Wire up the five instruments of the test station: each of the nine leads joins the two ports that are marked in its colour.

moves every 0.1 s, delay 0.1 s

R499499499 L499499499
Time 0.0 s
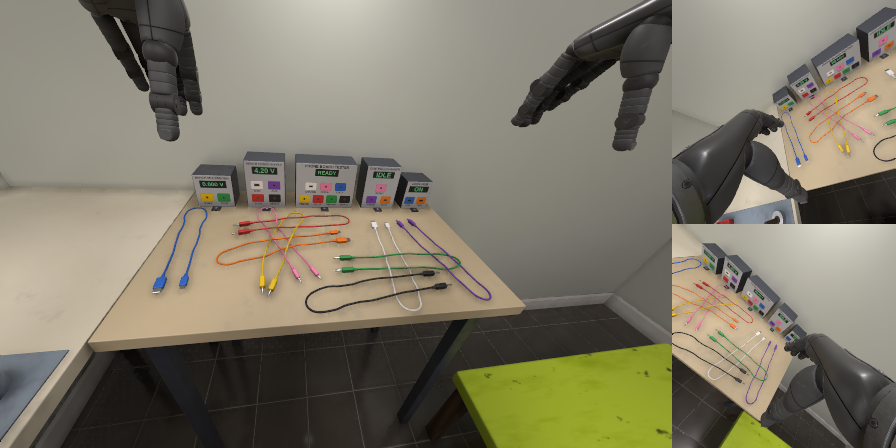C533 R571509327500600500469500595096t515488623i521606624m504606625r487607622l472604602e614503249 L461515316500600500531500405096t515512623i521394624m504394625r487393622l472396602e416501244 E481516

E506510
E520535
R500498498 E538568
E554596
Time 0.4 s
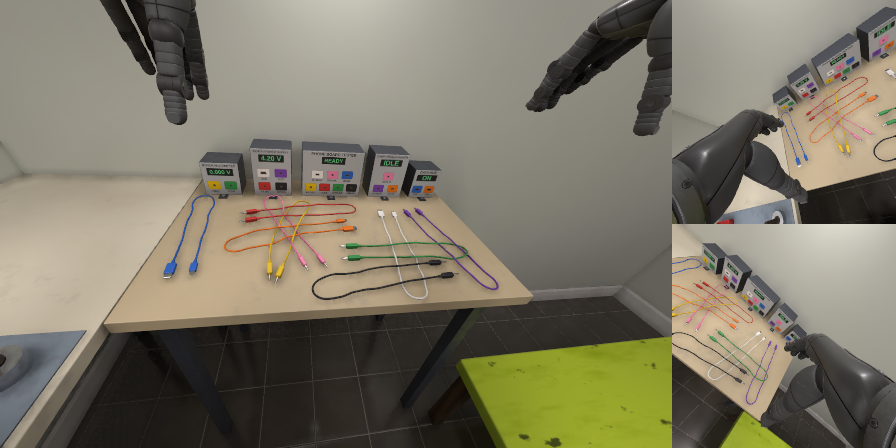C540 R578506324500600500475500597096t515488623i521606624m504606625r487607622l472604602e615500243 L466512319500600500525500403096t515512623i521394624m504394625r487393622l472396602e417499250 E485523

E561608
L499499498 E556599
E540571
hold
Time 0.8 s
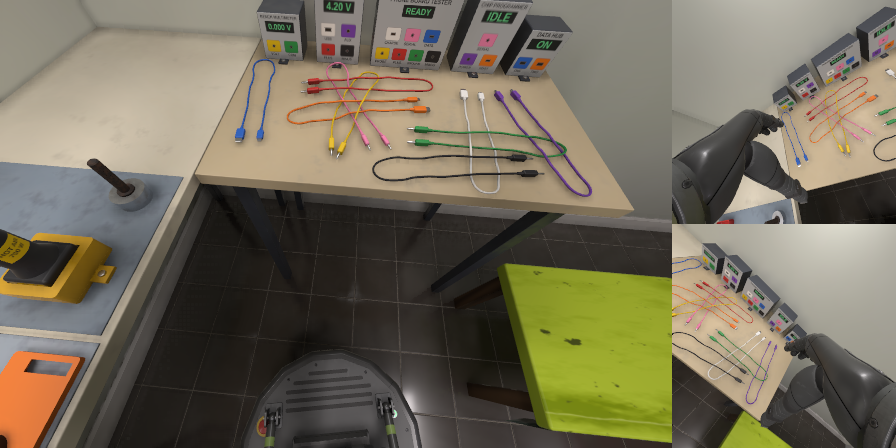C565 R598498309500600500497500600096t515488623i521606624m504606625r487607622l472604602e616491222 L488504330500600500503500400096t515512623i521394624m504394625r487393622l472396602e425490273 E498547

hold
hold
hold
hold
hold
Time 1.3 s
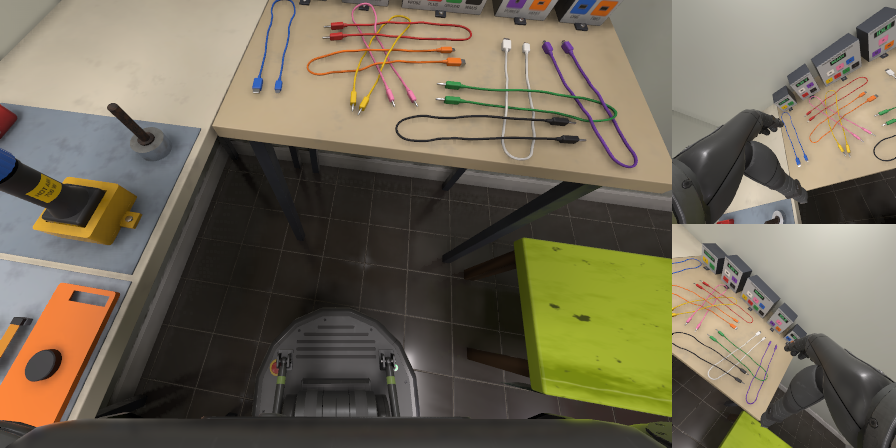C568 R600497307500600500500500600096t515488623i521606624m504606625r487607622l472604602e616490219 L491503331500600500500500400096t515512623i521394624m504394625r487393622l472396602e426489276 E500550

hold
R499496498 L499496498
R499491497e501494499 L499491497e502495499
R498485496501500500500e502487497 L499484496501500500500e502489498
R498478495e502479495 L499478495e502483496
R499475496501500500500e500474496 L499475496501500500500e503479495
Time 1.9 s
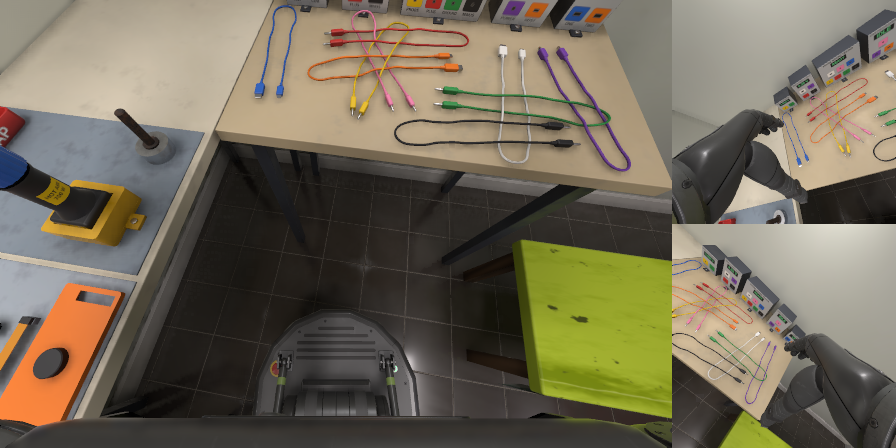C568 R600497308500600500500500600096t515488623i521606624m504606625r487607622l472604602e616491220 L491502332500600500500500400096t515512623i521394624m504394625r487393622l472396602e427490277 E500550

R499472498e498471497 L499472498e505476493
R498471499e496470499 L499472499e507476493
R498474500e497472498 L499475500e506478494
R499477500e499474497 L499478500e504479494
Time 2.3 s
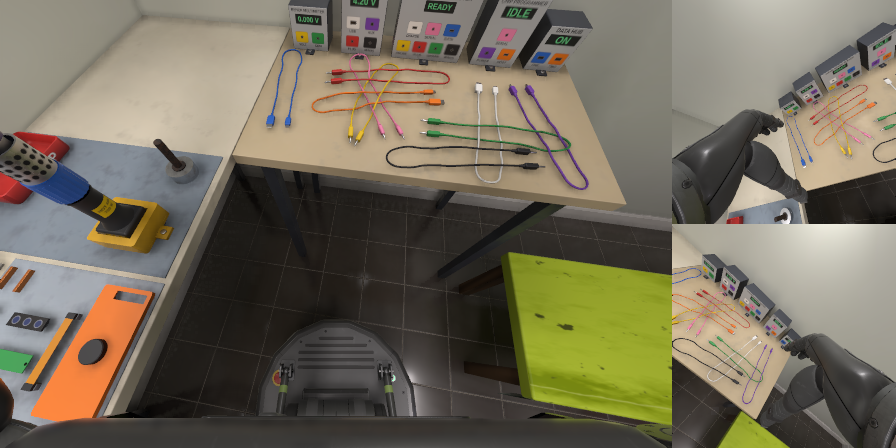C563 R600499316500600501500499600096t515488623i521606624m504606625r487607622l472604602e615491228 L491504341500600501500501400096t515512623i521394624m504394625r487393622l472396602e429492283 E500550

R499478499e499475497 L499478500e503479494
R499477499e499475497 L499478499e503479494
R499477499e498475498 L499478499e503479494
R499479500e499476498 L499479500e503479494
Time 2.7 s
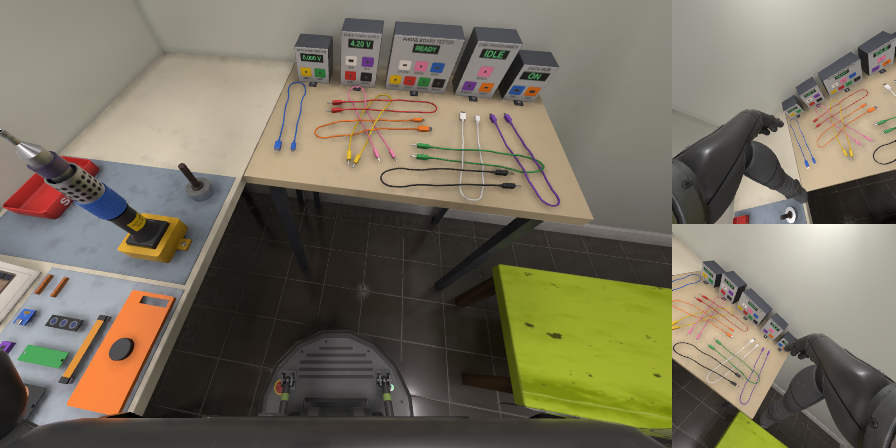C560 R600501323500600501500499600096t515488623i521606624m504606625r487607622l472604602e615493233 L491507347500600501500501400096t515512623i521394624m504394625r487393622l472396602e430496287 E500550

R498479500e499476498 L498479500e503479495
R499479500e499476498 L498479500e503479495
R499478500e499476499 L499479499e504479495
R499478500e499477499 L499479499e504480496
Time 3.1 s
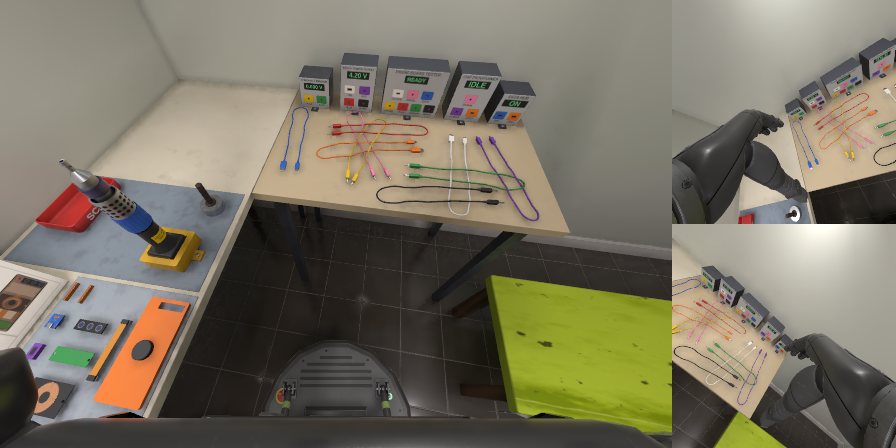C557 R600504330500600501500499600096t515488623i521606624m504606625r487607622l472604602e614493239 L491510354500600501500501400096t515512623i521394624m504394625r487393622l472396602e432498291 E500550

R498478500e498477500 L499479500e504480496
R498478500e498477500 L499479500e505479496
R499479500e499478500 L499480500e504480496
R499481500e500479500 L498481500e504481497
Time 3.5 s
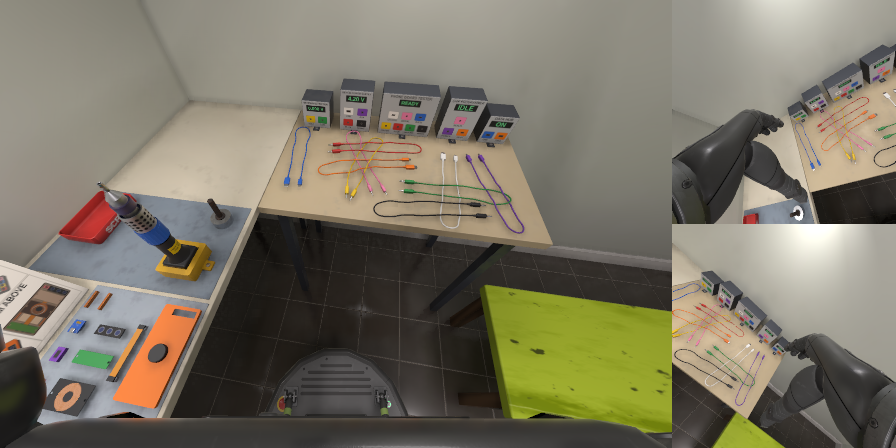C554 R600506335500600501500499600096t515488623i521606624m504606625r487607622l472604602e613494243 L491512359500600501500501400096t515512623i521394624m504394625r487393622l472396602e433499294 E500550

R499481500499500500500e500480501 L498481500499500500500e504482498
R499483500e501480500 L498483501e502481498
R498487500e503483499 L499488500e500484499
R498493500e503491500 L499494500
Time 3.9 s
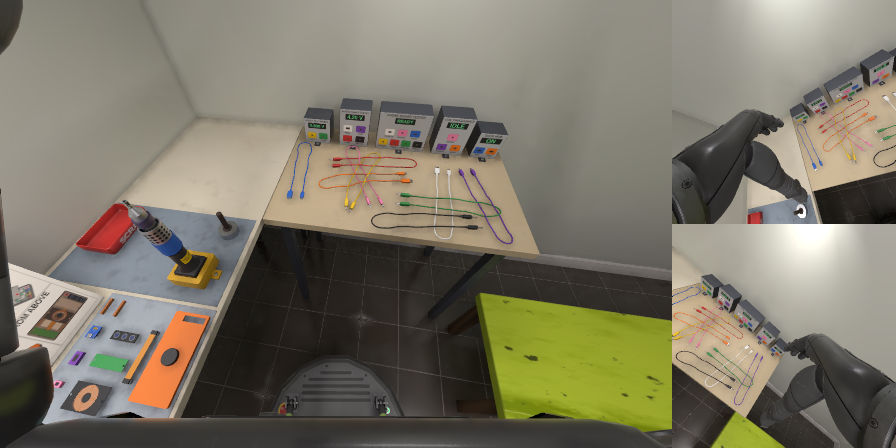C553 R600508339500600500500500600096t515488623i521606624m504606625r487607622l472604602e613496247 L491514363500600500500500400096t515512623i521394624m504394625r487393622l472396602e434502297 E500550

hold
hold
hold
hold
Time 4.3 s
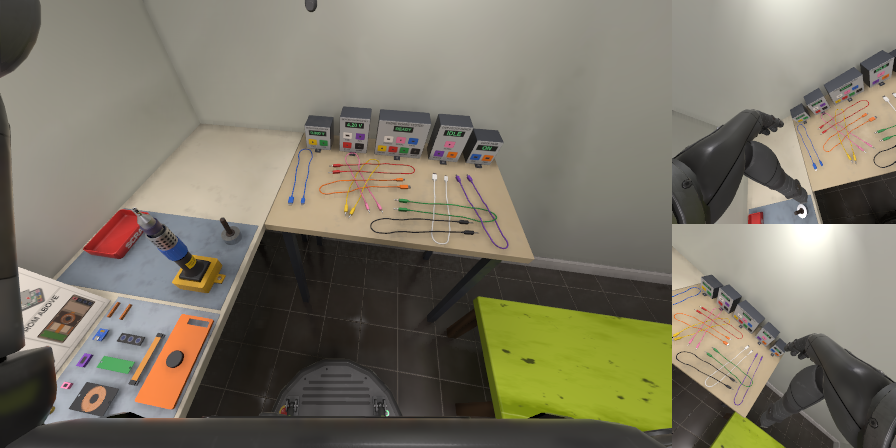C552 R600510341500600500500500600096t515488623i521606624m504606625r487607622l472604602e614497248 L491516365500600500500500400096t515512623i521394624m504394625r487393622l472396602e434503298 E500550

hold
R499498498
R501498498501500499500
R504498498502499498500
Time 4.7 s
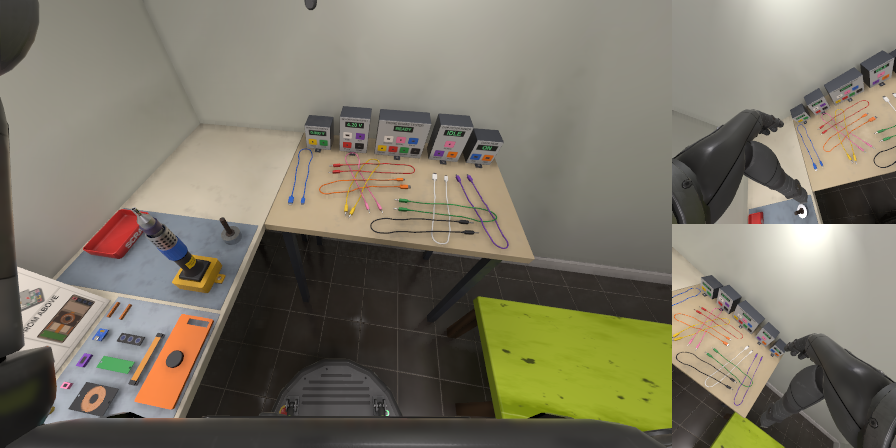C552 R600510340500600500500500600096t515488623i521606624m504606625r487607622l472604602e614497248 L491516365500600500500500400096t515512623i521394624m504394625r487393622l472396602e434503298 E500550

R508498497503498498500
R512497496504498497500e505504491
R516497495505497496500e506505488
R518497494507496495500e508507486
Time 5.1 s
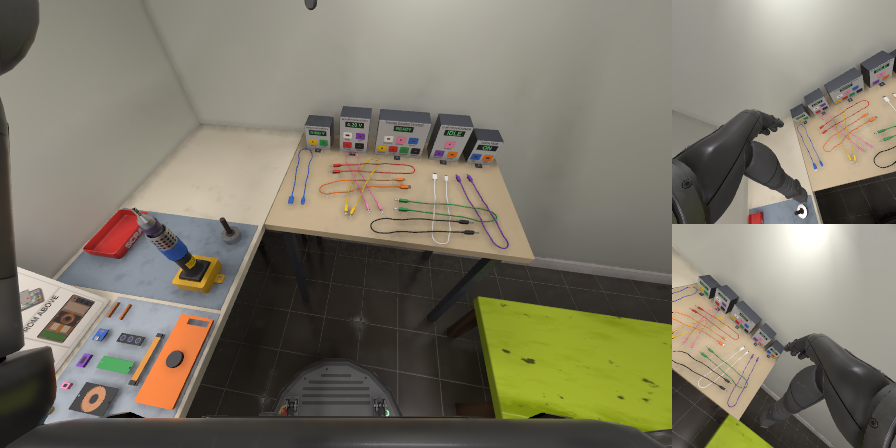C552 R605510340503600505497495600096t515488623i521606624m504606625r487607622l472604602e616498245 L491516365500600500500500400096t515512623i521394624m504394625r487393622l472396602e434503298 E500550

R521499493508496494500e511510484
R523499493509495492500e512512483
R525500494509494491500e513514483
R525501494510493490500e513517482
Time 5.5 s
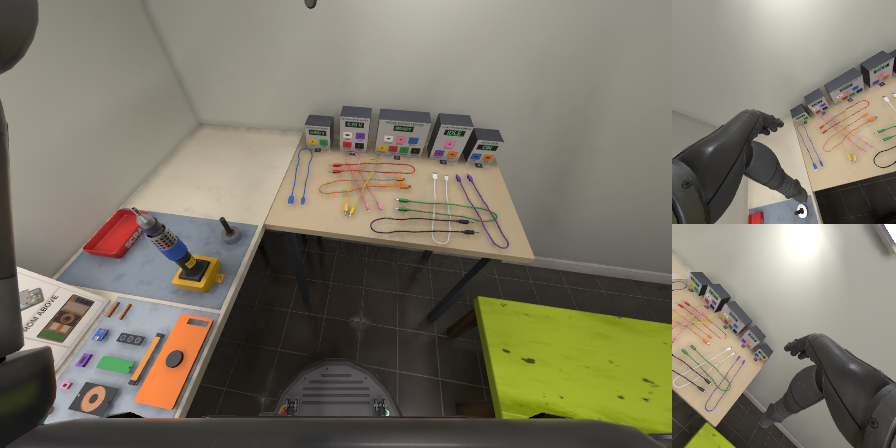C552 R614510338512598517489484598096t515488623i521606624m504606625r487607622l472604602e621503238 L491516364500600500500500400096t515512623i521394624m504394625r487393622l472396602e434503298 E500550

R526503494511493489500e514520481
R525505495512492488500e515524482
R523505497513491487500e515526483
R519506499513490486500e515529486
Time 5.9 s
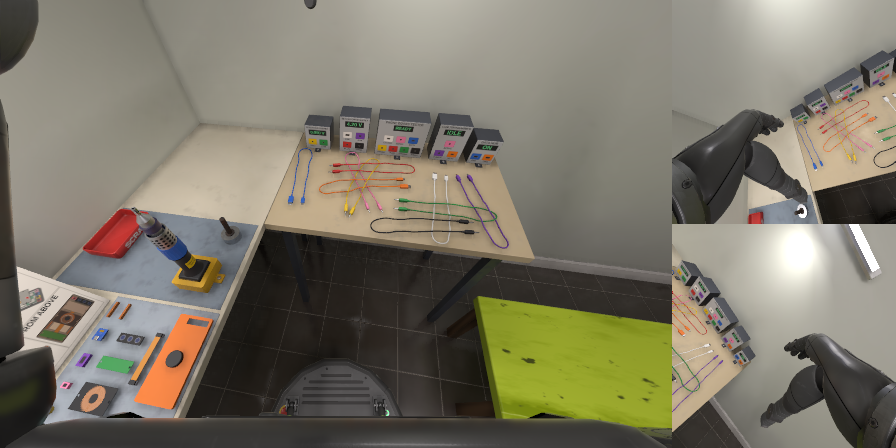C552 R625511337523592532477473594096t515488623i521606624m504606625r487607622l472604602e625510232 L491516364500600500500500400096t515512623i521394624m504394625r487393622l472396602e434503298 E500550

R514507502514489484500e514531488
R509507506515488482500e514535493
R502505509517487481500e513537496
R494503512518487480500e512539502
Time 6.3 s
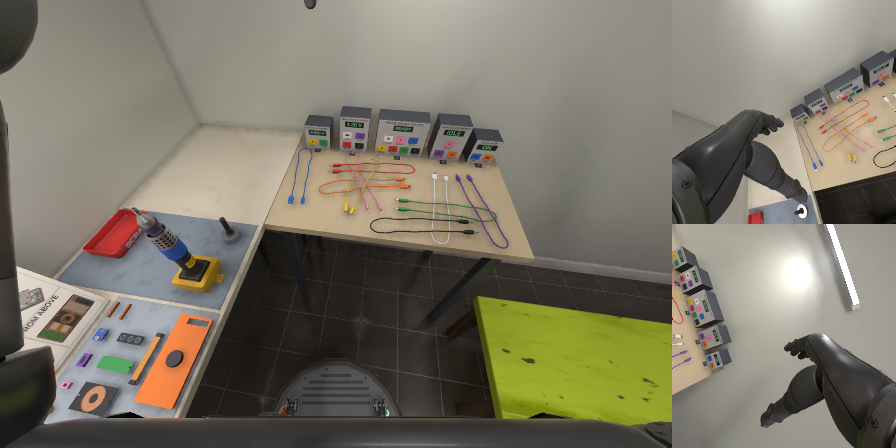C552 R632514339535576555455462581096t515488623i521606624m504606625r487607622l472604602e631523227 L491516365500600500500500400096t515512623i521394624m504394625r487393622l472396602e434503298 E500550

R486501516520486477500e510538506
R478499520521486470500
R472497524523487462500e506535519
R469494526525491455500e505533523
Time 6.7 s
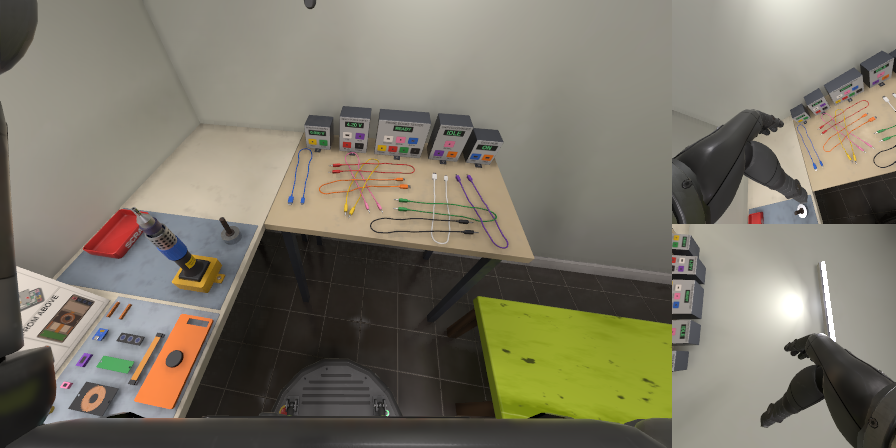C552 R626513348543536583424466555096t515488623i521606624m504606625r487607622l472604602e636542231 L491516365500600500500500400096t515512623i521394624m504394625r487393622l472396602e433503298 E500550

R470491525527495450500e502528524
R475486521527500449500e501522522
R485484516526505453500e499513517 Le501498499
R492483511525508457500e499508513
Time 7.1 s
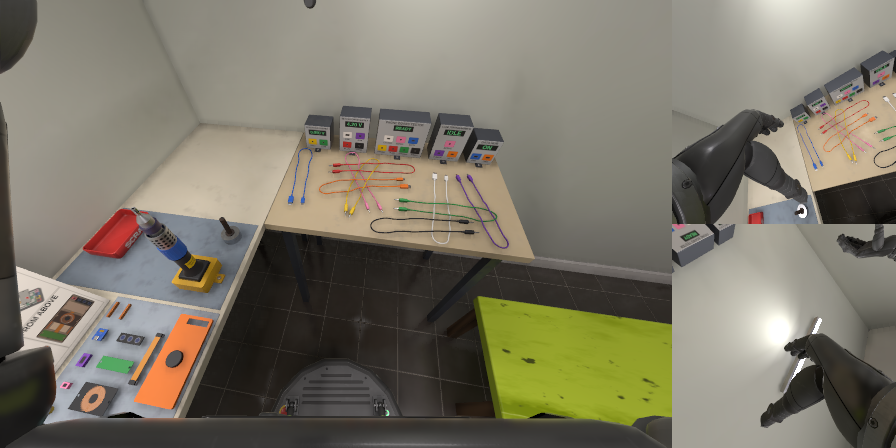C552 R617508357543479588410503544096t515488623i521606624m504606625r487607622l472604602e636551239 L491516365500600500500500400096t515512623i521394624m504394625r487393622l472396602e434503298 E500550

R496486507523509460500e499506510
R494491505521508461500e499504508
R488495504519507460500
R481501503518506459500
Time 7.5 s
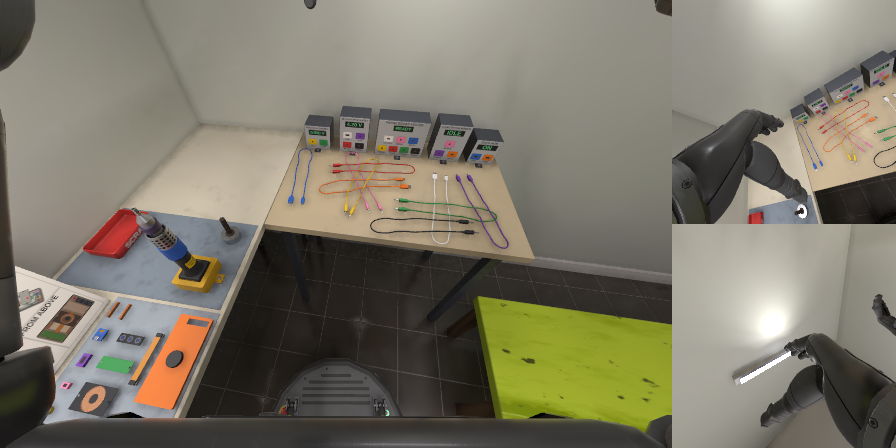C552 R613501361524430568428535561096t515488623i521606624m504606625r487607622l472604602e636554244 L491516365500600500500500400096t515512623i521394624m504394625r487393622l472396602e434503298 E500550

R475507502517504459500
R470514502516502459500
R467521502515501459500
R465530502513499458500
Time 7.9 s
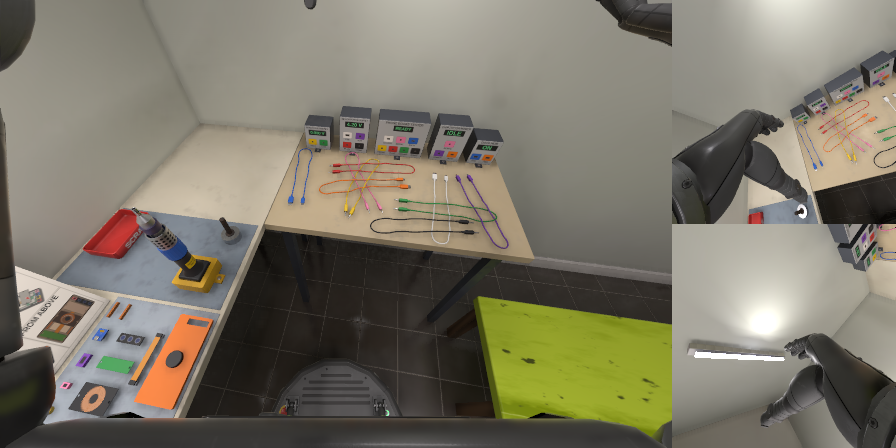C552 R600504361473415545463552577096t515488623i521606624m504606625r487607622l472604602e635556248 L491516365500600500500500400096t515512623i521394624m504394625r487393622l472396602e434503298 E500550

R466536501511498459500
R467542501510496460500
R470547500508495461500
R474551499507494462500
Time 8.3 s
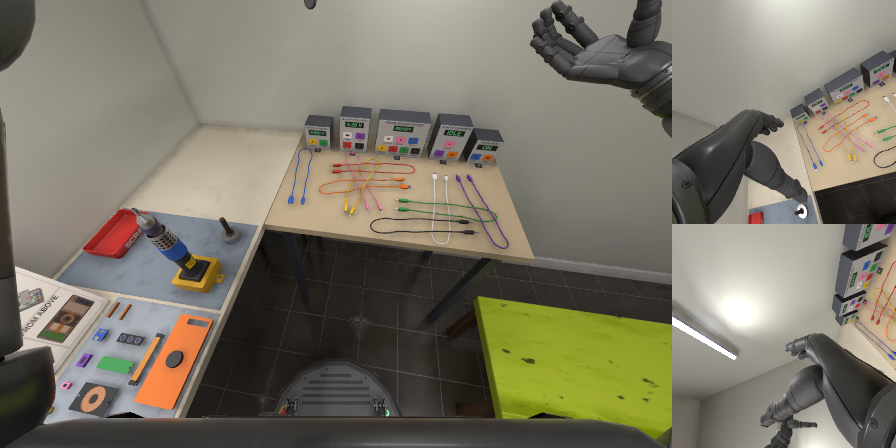C552 R584522362427439530491552585096t515488623i521606624m504606625r487607622l472604602e634557251 L491516365500600500500500400096t515512623i521394624m504394625r487393622l472396602e434503298 E500550

R479553498506493463500
R484554497504492465500
R489554496503492467500
R493553496502491469500
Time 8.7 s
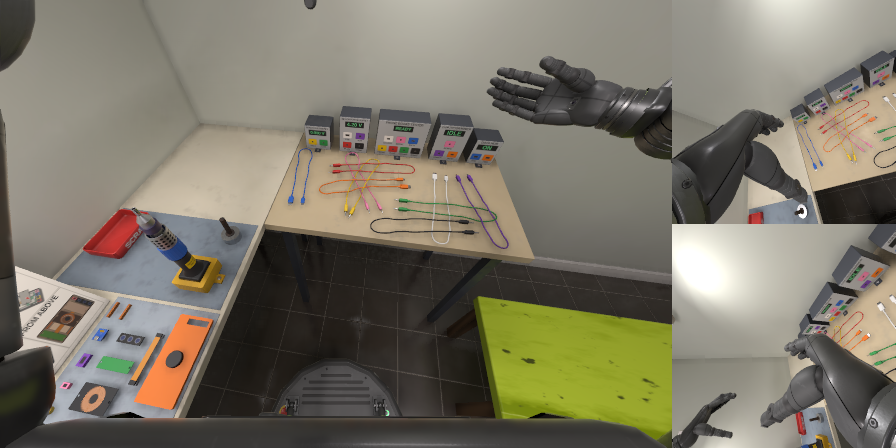C552 R576544361405477519506546589096t515488623i521606624m504606625r487607622l472604602e633558253 L491516364500600500500500400096t515512623i521394624m504394625r487393622l472396602e434503298 E500550

R497550495501491471500
R501546494501492473500e499498504
R504543493500492475500e499497504
R507537493499493478500e499498504
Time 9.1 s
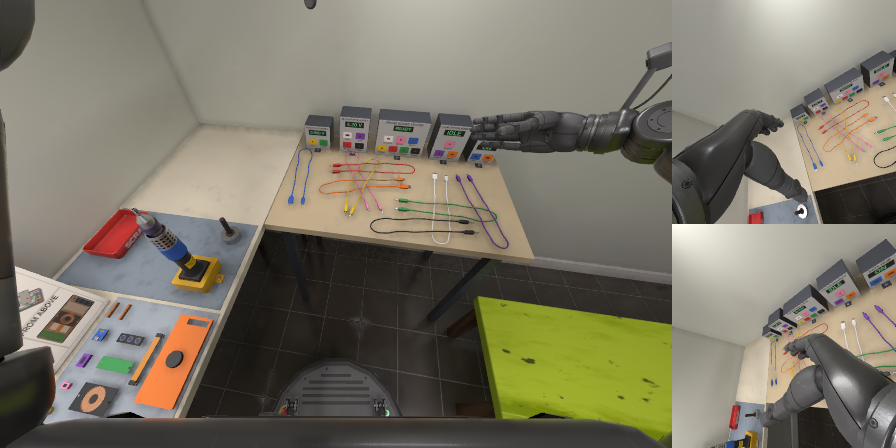C552 R575570358403523505514539591096t515488623i521606624m504606625r487607622l472604602e633558256 L491516364500600500500500400096t515512623i521394624m504394625r487393622l472396602e434503298 E500550

R508534493499493480500
R508529494499494482500
R508524494498495485500
R507518495498496488500
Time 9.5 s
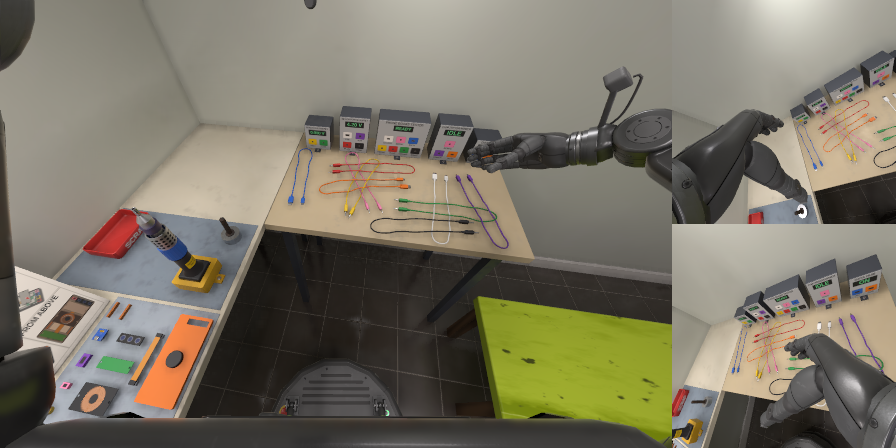C552 R580585356413549496516536592096t515488623i521606624m504606625r487607622l472604602e632558258 L491516364500600500500500400096t515512623i521394624m504394625r487393622l472396602e434503298 E500550

R506514495499496491500
R504510496499497493500
R502506497
R500501499500499498500
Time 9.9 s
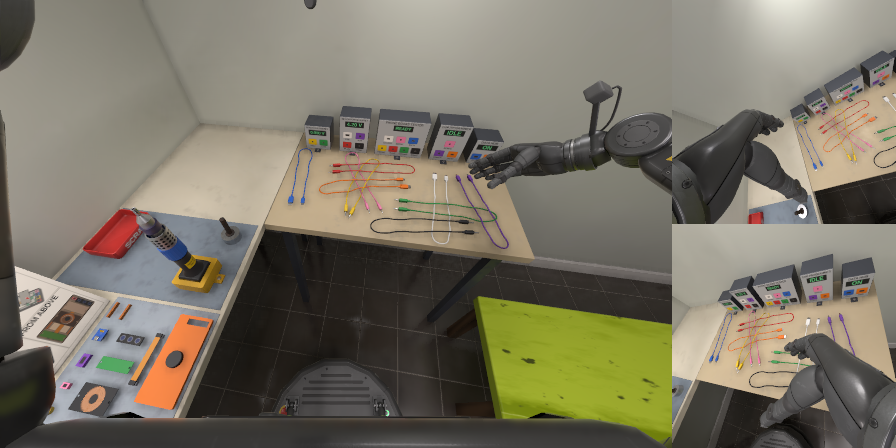C552 R583591354419558491516537592096t515488623i521606624m504606625r487607622l472604602e632558258 L491516364500600500500500400096t515512623i521394624m504394625r487393622l472396602e434503298 E500550

hold
R499498499
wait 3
R498498499
R498497498
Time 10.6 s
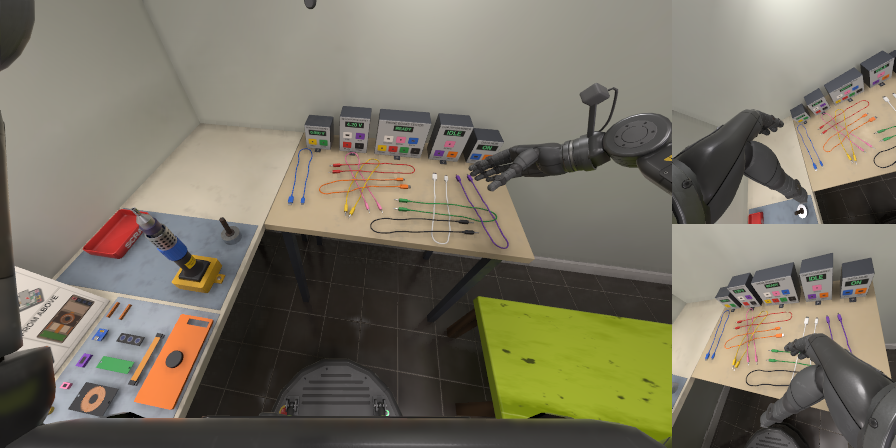C552 R583592354420560490516536592096t515488623i521606624m504606625r487607622l472604602e632558259 L491516364500600500500500400096t515512623i521394624m504394625r487393622l472396602e434503298 E500550

R498497498
hold
hold
B501500500
B505498498
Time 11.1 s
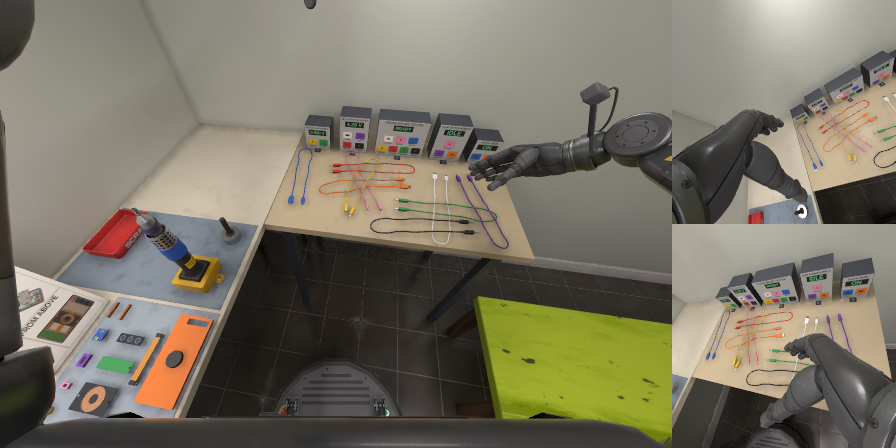C552 R583592354420560490515536592096t515488623i521606624m504606625r487607622l472604602e632558259 L491516364500600500500500400096t515512623i521394624m504394625r487393622l472396602e434503298 E500550

B514494496
B524490494
B533487491
B541484488
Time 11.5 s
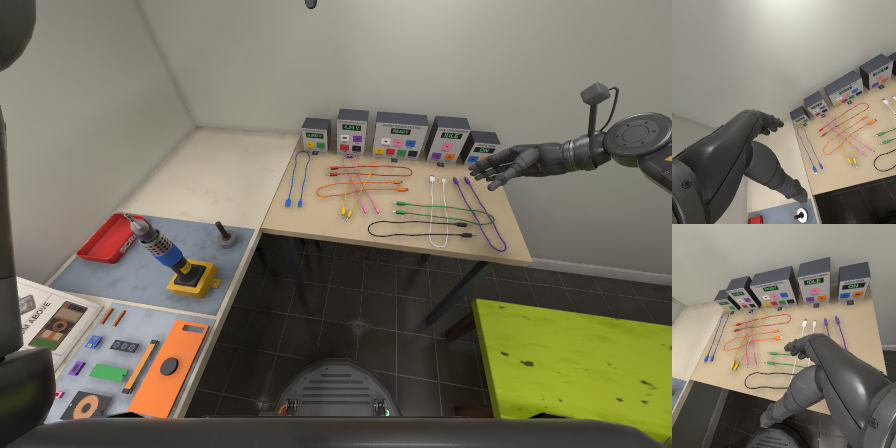C552 R583591354421560490516536592096t515488623i521606624m504606625r487607622l472604602e633558260 L491515365500600501500501400096t515512623i521394624m504394625r487393622l472396602e435503300 E500550

B548481487
B553478486
B556477484
B559476483
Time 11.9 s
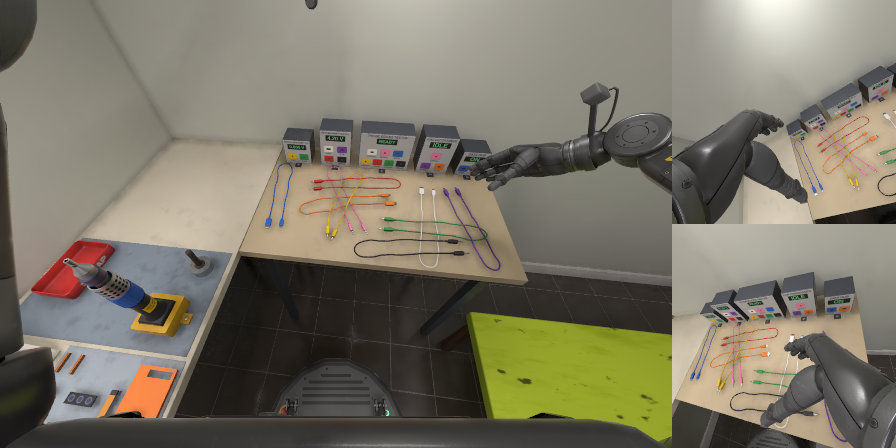C552 R583592354420560490516536592096t515488623i521606624m504606625r487607622l472604602e634558261 L491516365500600500500500400096t515512623i521394624m504394625r487393622l472396602e436503301 E500550

B561476483
B560476483
B558476484
B553478485
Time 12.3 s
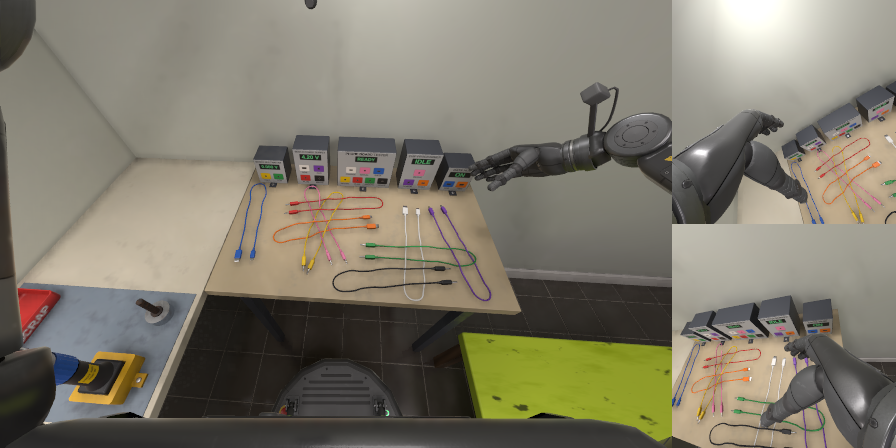C553 R583592354420560490516536592096t515488623i521606624m504606625r487607622l472604602e633558260 L491516364500600500500500400096t515512623i521394624m504394625r487393622l472396602e435503301 E500550

B548481487
B542483488
B534486490
B526490492
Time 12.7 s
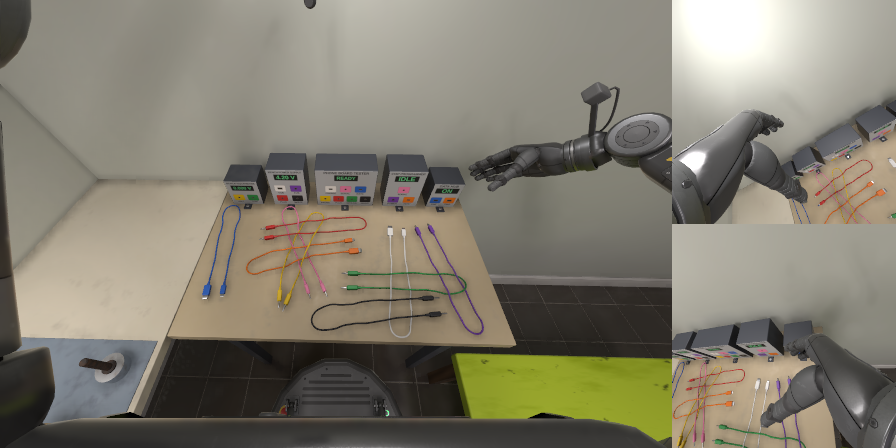C553 R582592353420560490515536592096t515488623i521606624m504606625r487607622l472604602e632558257 L491516364499600500500500400096t515512623i521394624m504394625r487393622l472396602e433503296 E500550

B517494495
hold
hold
hold
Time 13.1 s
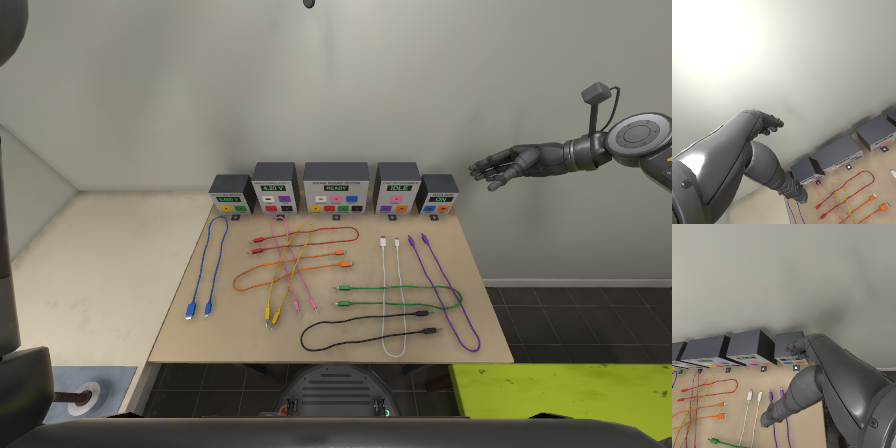C553 R582592353420560490515537592096t515488623i521606624m504606625r487607622l472604602e632558256 L491516364499600500500500400096t515512623i521394624m504394625r487393622l472396602e432503296 E500550

hold
hold
hold
hold
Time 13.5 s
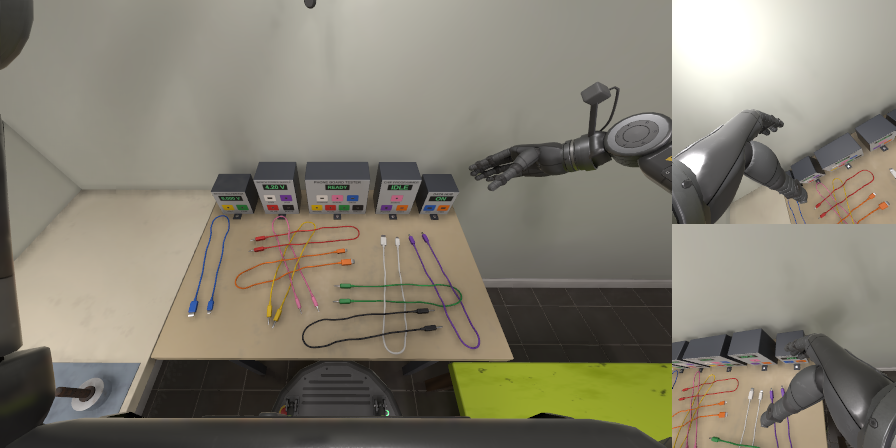C552 R583592354420560490516536592096t515488623i521606624m504606625r487607622l472604602e632558259 L491516365500600500500500400096t515512623i521394624m504394625r487393622l472396602e434503298 E500550

hold
hold
hold
hold
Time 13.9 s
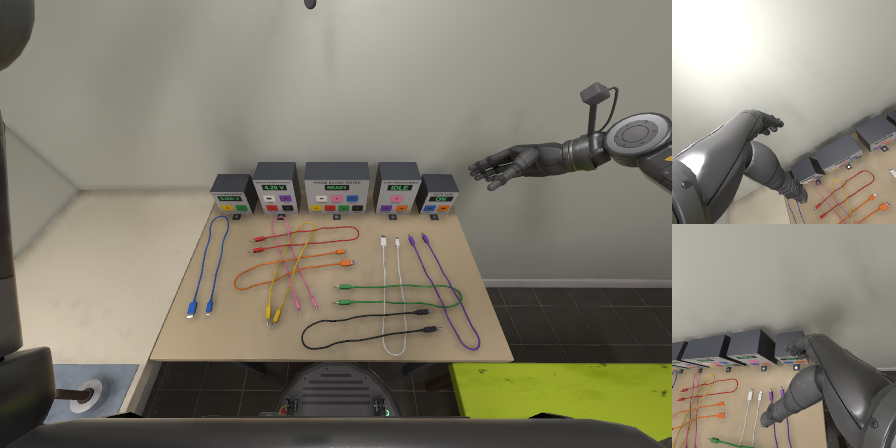C552 R583592354420560490515536592096t515488623i521606624m504606625r487607622l472604602e632558258 L491516364500600500500500400096t515512623i521394624m504394625r487393622l472396602e434503298 E500550

hold
Li498500500m500512501r500507501l500501501
Li496500500m500543488r500533498l502518507
Li495500500m501558464r502561474l505549500
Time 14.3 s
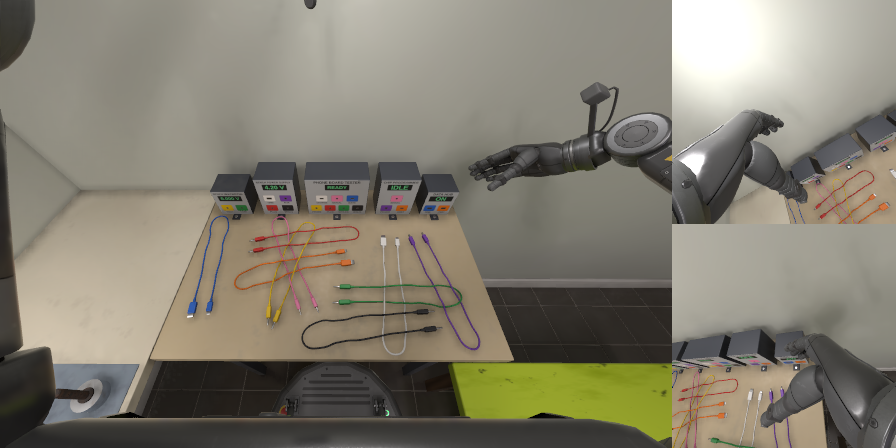C552 R583592354420560490516536592096t515488623i521606624m504606625r487607622l472604602e632558258 L491516364500600500500500400096t515512623i520394624m504402626r487399622l472397603e434503298 E500550

Lm502542455r502553453l507562474
Li498500500m502518467r504528453l505542452
Lm501504486r502506474l503514463
Lm500502493r500501492l500498483
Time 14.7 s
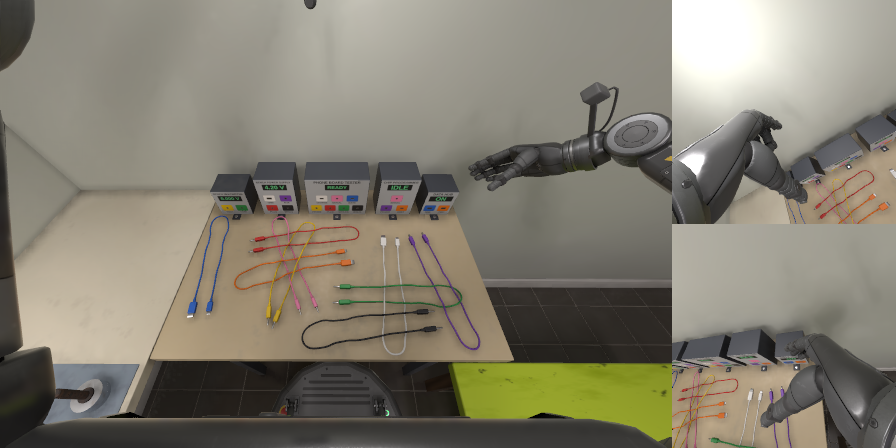C552 R583592354420560490515536592096t515488623i521606624m504606625r487607622l472604602e632558258 L491516364500600500500500400071t515512623i516395624m506456580r490460574l479463570e434503298 E500550

Lr500500495l500499494
Rm500499500 Lm500500497
Ri498500500m500488501r500494501l500499501
Ri496500500m500457488r500467498l502482507 Lr500500499
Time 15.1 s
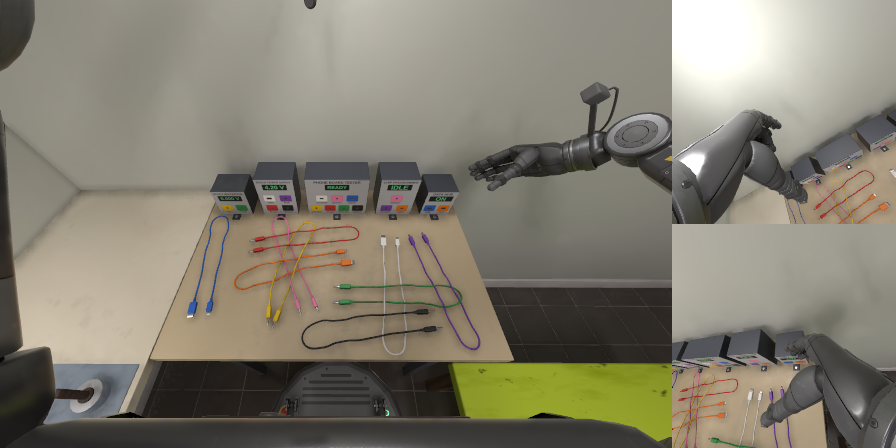C552 R583592354420560490516536592096t515488623i521606624m504606625r487607622l472604602e632558258 L491516364500600500500500400071t515512623i515394624m506457575r490460567l478461560e434503298 E500550

Ri495500500m501443464r502439474l505451500
Rm502458455r502446453l507438474
Ri498500500m502482467r504472453l505458452
Rm501496486r502494474l503486463
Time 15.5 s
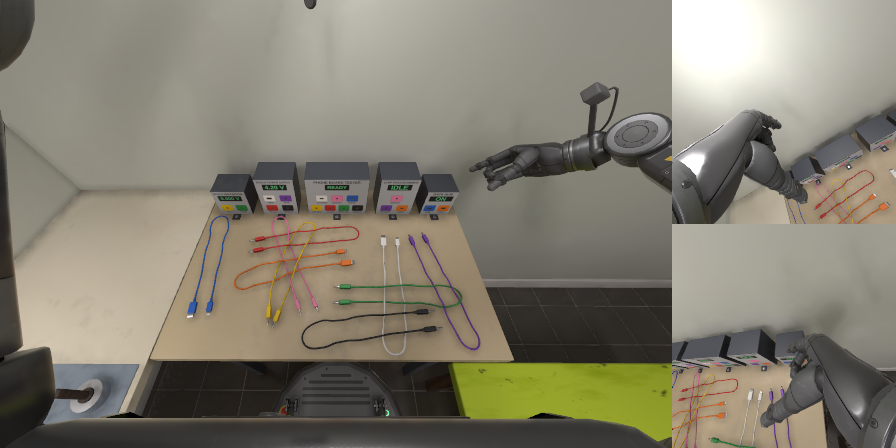C552 R583592354420560490515536592073t515488623i516604624m505548592r489546596l476552601e632558258 L491516364500600500500500400072t515512623i515394624m506456574r490460566l478461560e434503298 E500550

Rm500498493r500499492l500502483
Rr500500495l501501494
R499501499t500505501i500495501m500500497 L496501498t500495501i500504501
R500506498500499498500t500510502i500490502 L490504498499500499500t500490502i500510502
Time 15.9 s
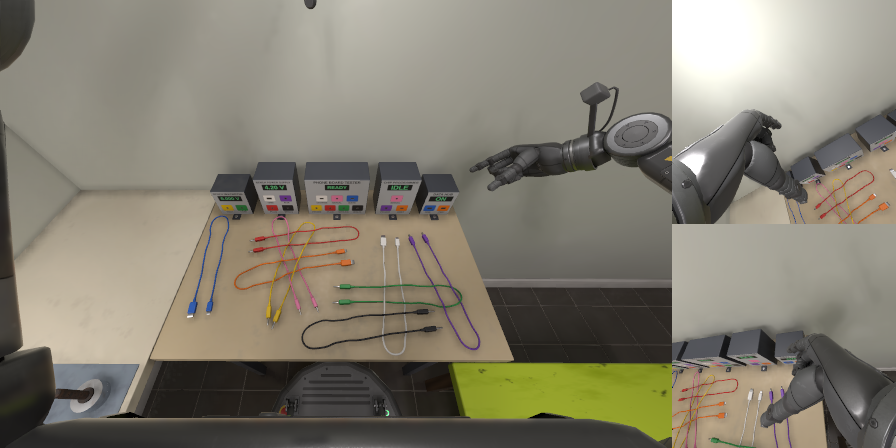C552 R583592354420560490516536592071t515488623i515605624m506543575r490540568l479539561e632558258 L491516364500600500500500400071t515512623i515395624m506456574r490460566l478461560e433503298 E500550

R502514496500499496500t500512501i500488501 L479510497498499497500t500488501i500511501
R504523494500498494500t500511499i500487495 L468518495498499495500t500489499i500513496
R506531492499498493500t500510494i500489491 L458524494497498493500t500490494i500511491
R507535492499498492500t499511488i500489484 L454526494497498493500t500489487i500512484
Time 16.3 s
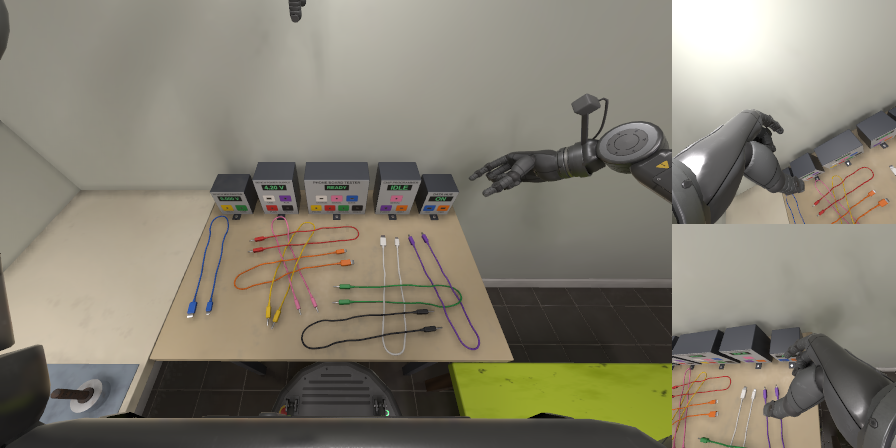C552 R584598353424563488516536592051t515501624i515590624m506544574r490540567l479539560e632559258 L484520363503600498501498400051t515499624i515409625m506456574r490460566l478461560e423506298 E500550

R507535492500498492500t501511484i501489487 L453527494496498493500t501489484i501511486
R507531492500497493500t501510487i501490492 L454528494496498493500t501490488i501510492
R506524493500498494500t501512493i501490498 L455528494496498492500t501488494i501510498
R503516496500499496500t500510498i501489500 L455529493496498493500t500490498i501511500
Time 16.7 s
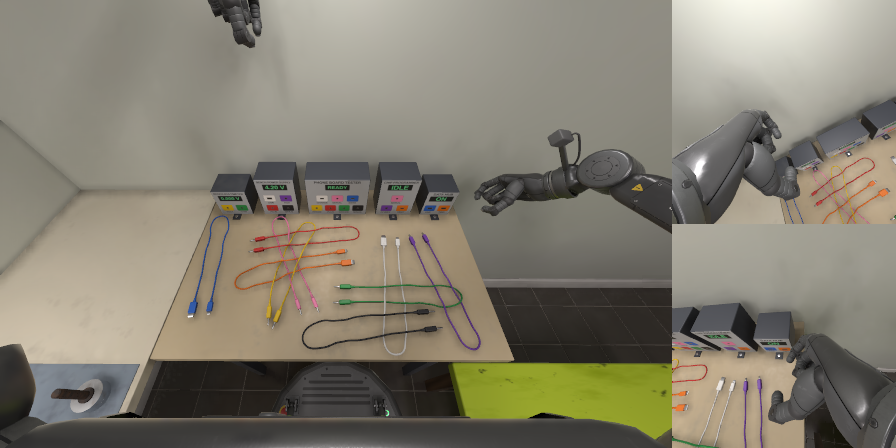C552 R588613350431571485516535592028t516516609i516575608m506544574r490540567l479539560e632561257 L465532361514599493504493400028t517484609i516425608m506456574r490460566l478461560e403516295 E500550

R501509497500499497500t501511500i501490500 L455532493496497493500t501489499i501511500
Rt501507500i501495500 L458533493497497492500i501505500
Rt501505500i501496500 L460535493497497492500i501504500
Ri500499500 L461537493497497492500i500501499
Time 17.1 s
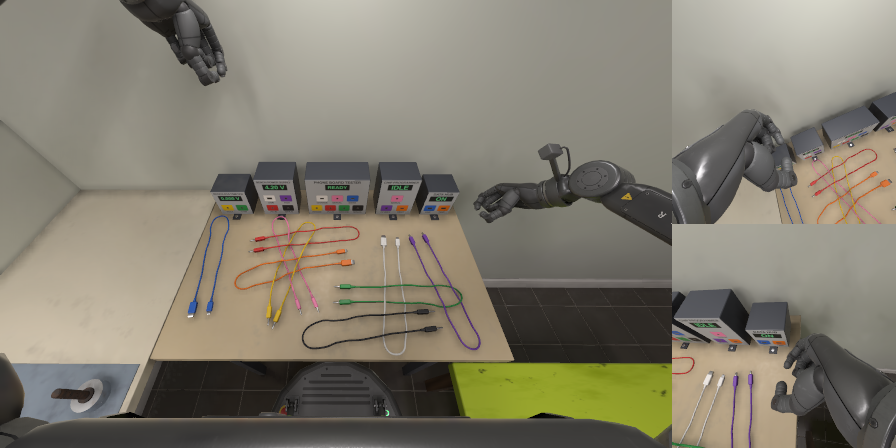C552 R589618348435574484516534593009t517529607i518563608m506544574r490540567l479539560e632562257 L446548358527596489507487401009t518471606i518437608m506457574r490460566l478461560e383531285 E500550

Rt500500498i501493497m500500499r500501498l500500499 L463539493496497492500t500500498i501507497m500500499r500500499l501500499
Rt500498500i500499500m500500501r500500499l500501500 L465540493496497492500t500502500i500501500m500499500l501500500e477521474
Rt500501500i500499500m500500501 L467542493497497493500t500498500i500501500m500500501
Rt501510497i501493497m500500498r500500498l500500499 L470543493497496492500t501490497i501507497m500500499r500499498l500499499
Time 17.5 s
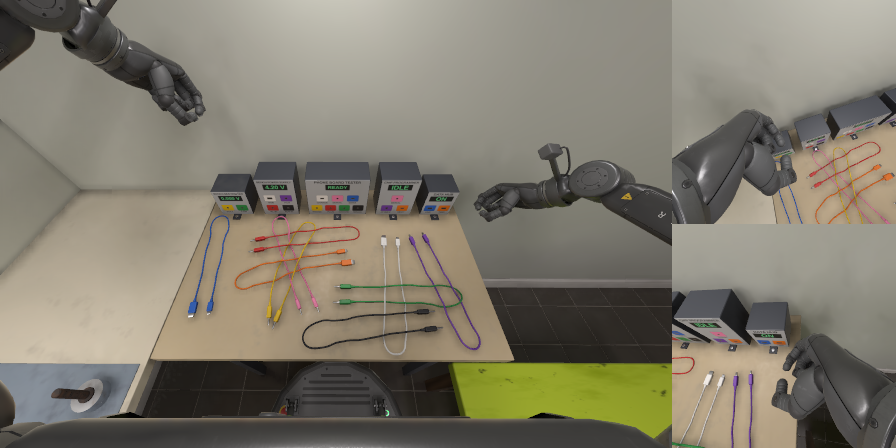C552 R589618348435574484516534592007t517530606i518560607m506543574r490540566l479539559e633562257 L431564356538591485509481402007t518471606i518440607m506456574r490460566l479461559e373541274 E500550

Rt500501500i500501500m500500499r500500501l500499500 L472546493497496492500t500499501i500499501m500501500r500500501l500499500
Rt500500501r500500501 L474547493497496492500t499501501r500500501l500500501
Ri499505502m500500501l500500501 L477548493497496493500t499503502i499495502m500500501
Rm500500501 L479548493497496492500
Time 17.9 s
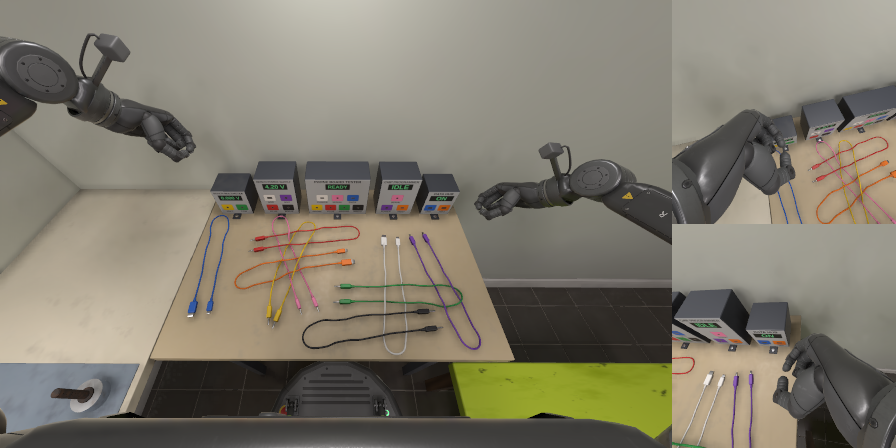C552 R589618348435574484516534593003t518533606i519559607m506543573r490540566l479539559e633562257 L422581353548586484512476404003t518467606i519441607m506457574r490460566l479461559e369548266 E500550

L481550493497496492500
L482549494497496492500
L483547494497496493500
L484543494498496494500
